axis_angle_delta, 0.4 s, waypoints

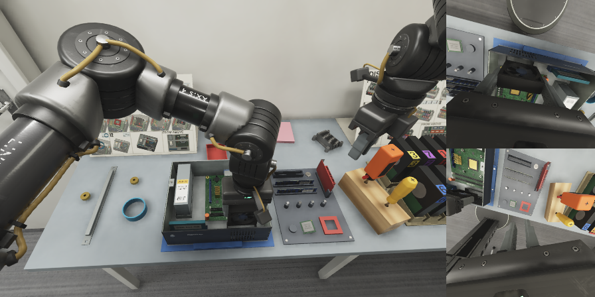R 429 -312 306, 0 0 -100, 48 -88 -1, 17. L 397 -72 124, 0 1 -100, 1 100 1, 79. Base. Head -3 47. Camera 129 -6 650, 68 -3 -73, -5 -100 0

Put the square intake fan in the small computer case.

right position: 0.0 0.1 0.0
left position: 0.0 -0.3 -2.6; rotation: -0.68 -0.73 0.13 0.7; gripper: 7.0
base: 0.0 0.0 0.0
head: 0.2 0.1
